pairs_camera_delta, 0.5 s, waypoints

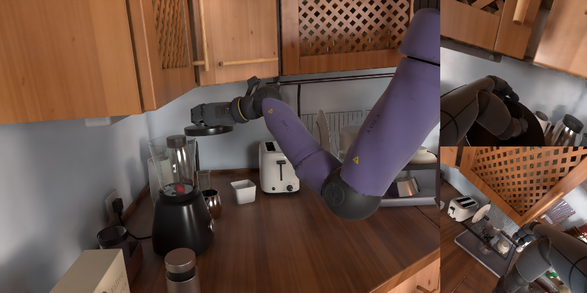R 579 -307 741, 8 96 25, 7 -26 96, 83, tips 17 -11 104, 26 92 107, 7 92 107. L -34 -73 869, -26 28 92, 96 3 27, 33, tips 18 -16 105, 26 -65 106, 7 -65 106. Camera 512, -8 -96 -26

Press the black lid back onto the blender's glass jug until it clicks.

R: position x=+0 y=+0 z=+0 rotation rx=+0.1 ry=+0.0 rz=+0.0 | L: position x=-83 y=+11 z=-2 rotation rx=+2.5 ry=-0.3 rz=+1.1 grip=-14 thumb thumb_x=+0 thumb_y=-6 thumb_z=-1 index index_x=+0 index_y=+5 index_z=-1 middle middle_x=+0 middle_y=+2 middle_z=+0
